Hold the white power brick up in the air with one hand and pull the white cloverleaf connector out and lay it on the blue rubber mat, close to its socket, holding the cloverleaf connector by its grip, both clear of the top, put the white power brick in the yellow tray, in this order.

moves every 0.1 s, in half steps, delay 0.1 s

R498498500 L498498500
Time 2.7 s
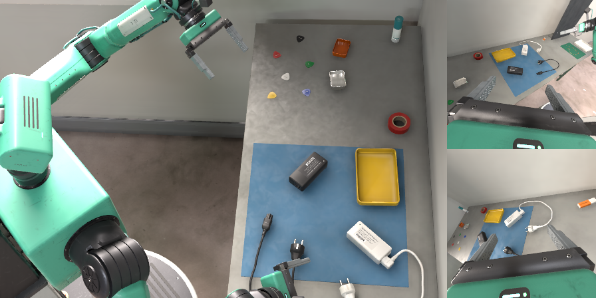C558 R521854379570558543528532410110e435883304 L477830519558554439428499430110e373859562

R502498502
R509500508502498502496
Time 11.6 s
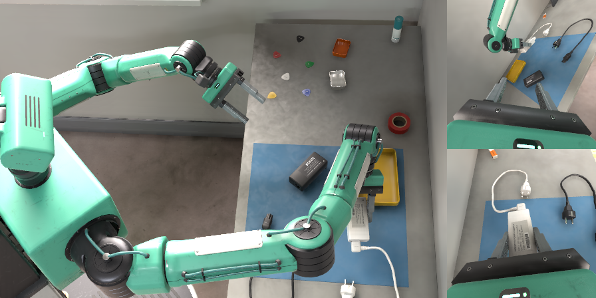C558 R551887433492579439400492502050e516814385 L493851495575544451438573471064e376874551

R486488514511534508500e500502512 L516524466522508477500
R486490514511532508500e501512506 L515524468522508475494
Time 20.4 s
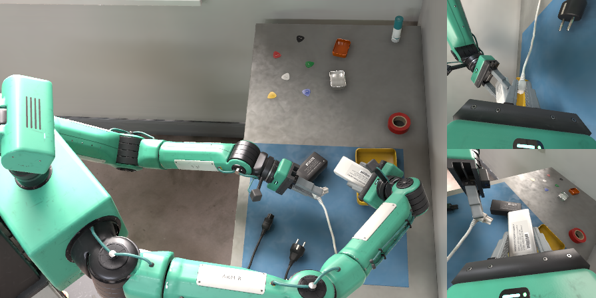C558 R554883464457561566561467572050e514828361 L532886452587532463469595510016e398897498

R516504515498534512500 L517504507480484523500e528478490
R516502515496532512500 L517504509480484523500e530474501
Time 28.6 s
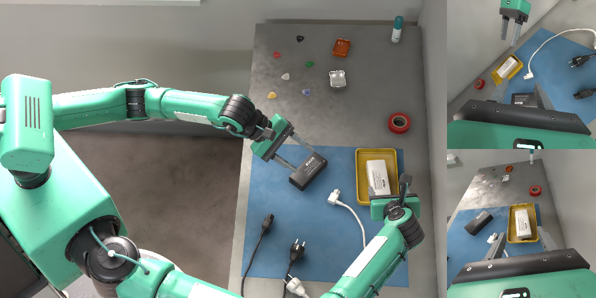C558 R570877449499562579600500502068e508824339 L521866467573562472435552445057e408871525

hold
hold
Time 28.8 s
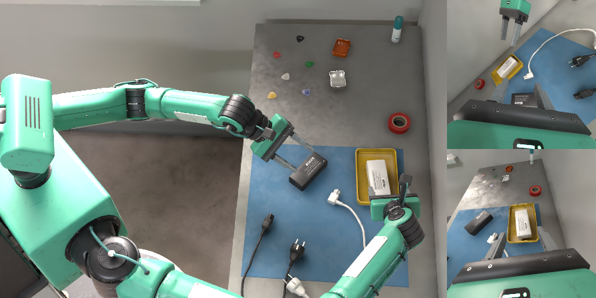C558 R570877449499562579600500502068e508824339 L521866467573562472435552445057e408871525

done
